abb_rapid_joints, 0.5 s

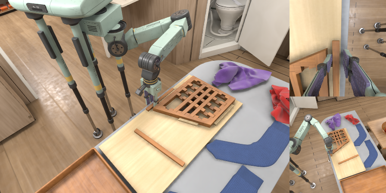R joints -29 105 80 127 72 89 14, 520 -224 36, 0 0 -100, -92 39 0, 28. Torso joints 579. Camera 783 -760 735, -33 59 -74, 91 41 -9
MoveAbsJ [-29.0,105.2,79.7,127.0,71.6,88.8,13.7], vmax, fine, tool0;
g_MoveTo 28.2;
Set_torso [578.8];

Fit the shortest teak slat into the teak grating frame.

MoveAbsJ [-28.8,105.2,79.9,126.3,71.8,88.9,14.2], vmax, fine, tool0;
g_MoveTo 0.2;
